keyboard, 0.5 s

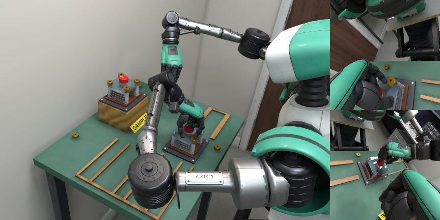R 76 546 973, 0 100 0, 15 0 -99, 0, tips 21 44 80, 18 48 125, 6 44 74, -10 40 66, -23 39 60. L 132 626 770, 1 100 -1, -98 1 -18, 17, tips 14 -25 124, 15 -70 125, 6 -43 74, -10 -40 66, -21 -39 59. Base. Camera 709, 5 57 82, 100 -8 0

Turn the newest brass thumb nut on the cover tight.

L> d20 s34 index 0 1 1
